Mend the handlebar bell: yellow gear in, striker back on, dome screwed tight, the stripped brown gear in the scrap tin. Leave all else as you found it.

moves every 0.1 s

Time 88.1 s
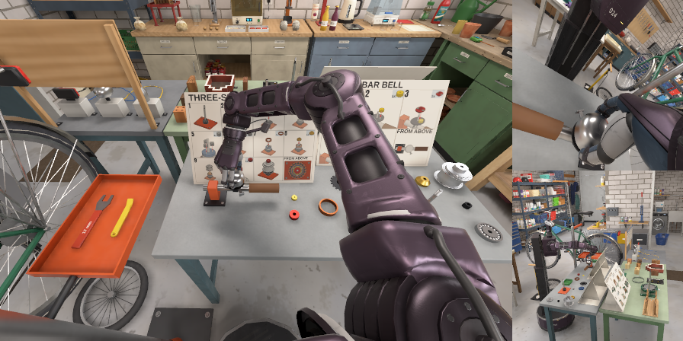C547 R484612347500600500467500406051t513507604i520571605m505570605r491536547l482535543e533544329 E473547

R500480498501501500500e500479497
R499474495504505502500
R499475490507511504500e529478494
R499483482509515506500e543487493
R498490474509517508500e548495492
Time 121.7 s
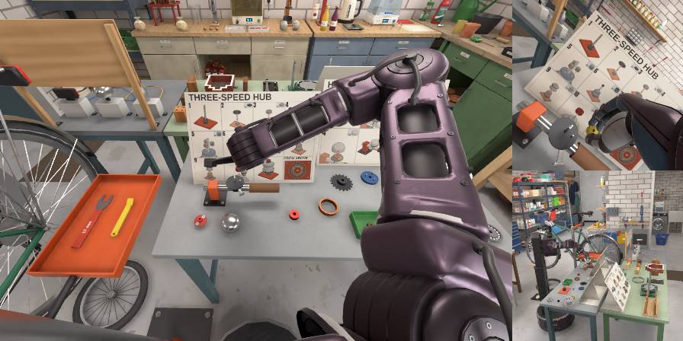C547 R490604347498600505500495600010t513527605i521549605m506550605r492535547l482535543e553534324 E473547

R492523499494503498500
R498517499
R500509499
hold
hold
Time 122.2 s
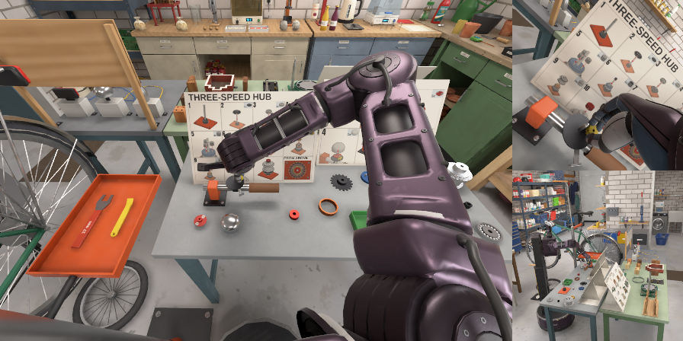C547 R488611347500600500503500600010t513527605i521549605m506550605r492535547l482535543e548536326 E473547

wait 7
R499500498
R499501497
R499503497
R499505498
R500506499t503513496i498492497m499493497r500501499
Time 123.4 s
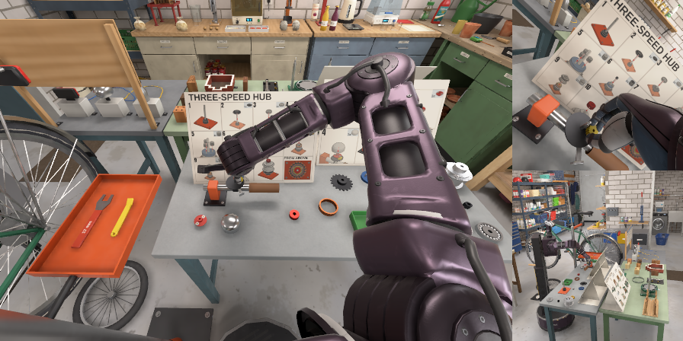C547 R488612347500600500503500600010t513527605i521549605m506550605r492535547l482535543e547537326 E473547

R500506499
R500506499
R499505499
hold
R499499499
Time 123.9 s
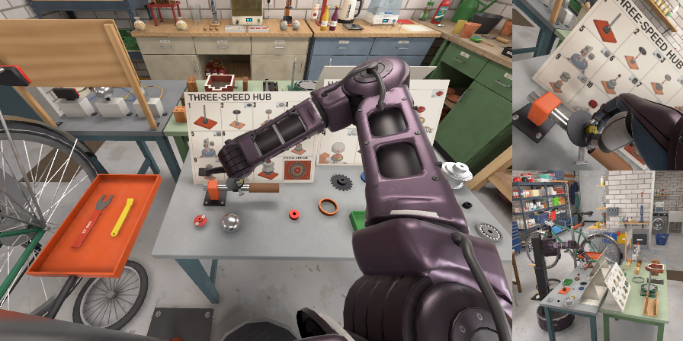C547 R488614347500600500503500600010t515527605i520549605m505549605r492536547l482535543e547539327 E473547

hold
hold
Rt500513496m500495498
hold
hold
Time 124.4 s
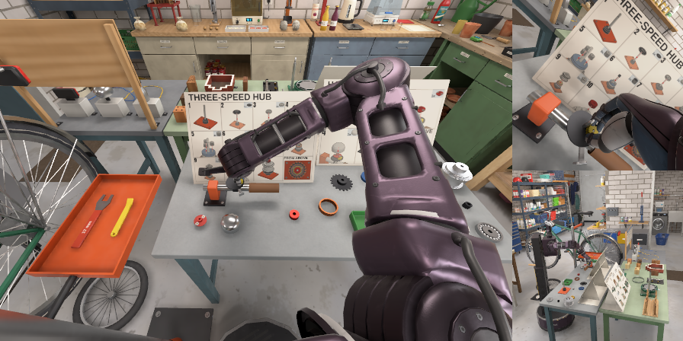C547 R488614347500600500503500600010t514527605i520549605m505549605r492536547l482535543e547538327 E473547

Rt500511497i498494498m500496498
Rt500504499i499498499m500498499
R499498498t501499500i500501500m500501500
R500496498t501497500i501503500m500503500
R500485498t501495500i501505500m500505500
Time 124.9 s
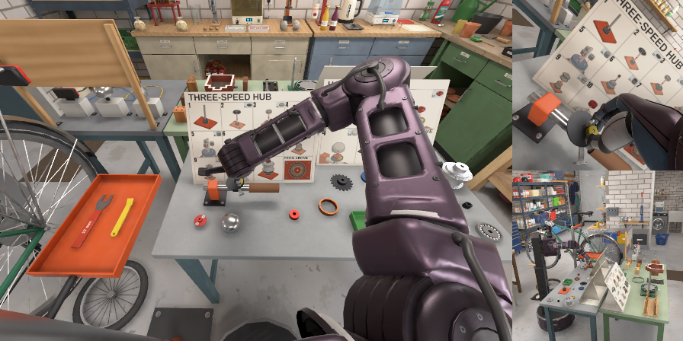C547 R488614347500600500503500600013t514525605i520551605m506551605r492536547l482535543e547538327 E473547

R499474498501498501500t500490500i500511500m500511500r500499501l500499502
R497469497505493502500t499493500i499508500m500509500r500498505l500499504
R496472494509488503500m500505500r500499504l501498505
R490481489511484504500t499500500r500499506l500500502
R484490483511483505500l501499502e502499499
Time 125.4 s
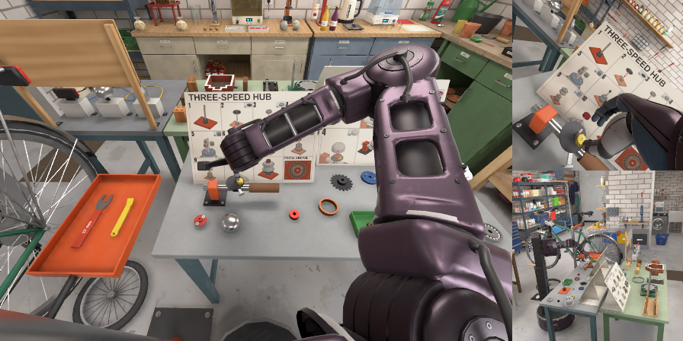C547 R486602346496600509490490599031t514517605i520560605m506561605r492534551l482533547e552534324 E473547

R478498480511483505500r500500504e492501502
R477502478511484505500r500500502l501499502e488506504
R478506479512484505500t499500499
R479510479511483505500l500500501
R479516480507482502500
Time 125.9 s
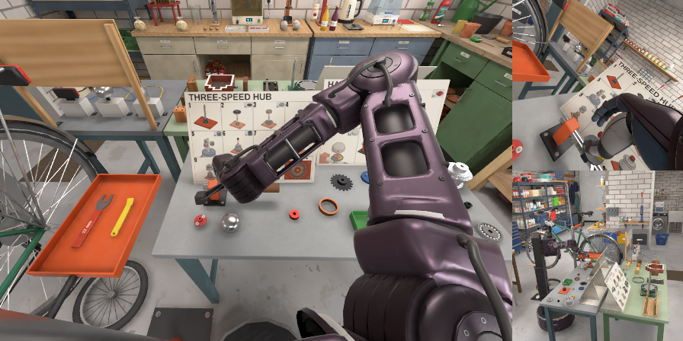C547 R476603337484595525465471589030t513518604i520560605m506561605r492534555l483532549e548537327 E473547

R478521481501482498500
R479522483497482494500l500501501
R480522485494483491500
R481521485492483490500e486505502
R481521485492483490500e489509503
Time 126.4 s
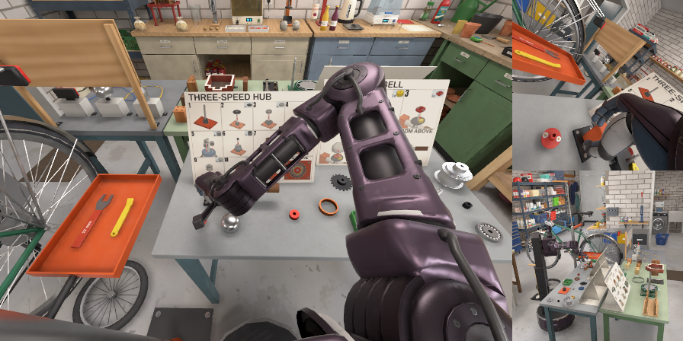C547 R466614329487598516438479576030t512518604i520560605m506561605r492534555l482533550e540541328 E473547

R481521486492483491500e487512502
R483521488492484491500e486507502
R487521491492486492500
R492519494494488494500
R496513497497492496500e497506501
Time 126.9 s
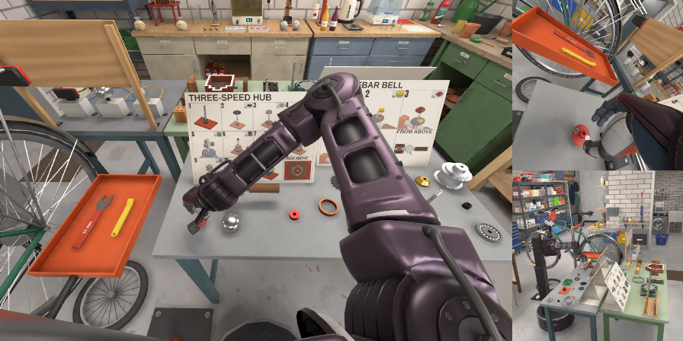C547 R459624324498600501420498560030t512518604i520560605m506561605r492534555l482533550e533545329 E473547

Re500505500
hold
hold
hold
hold
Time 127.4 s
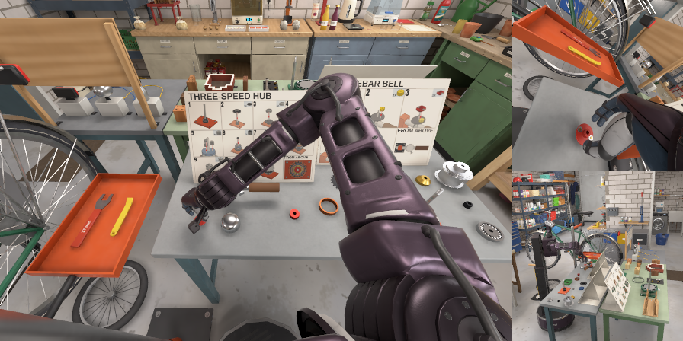C547 R459625324500600500418500557030t512518604i520560605m506561605r492534555l482533550e533545329 E473547

hold
R499503501500499500500t500504500i500495500m500495500
R497507502500497500500
R497511503499496500500i500495500m500495500
R497511502499496500500t500503500
R498511501500496500500t500501500
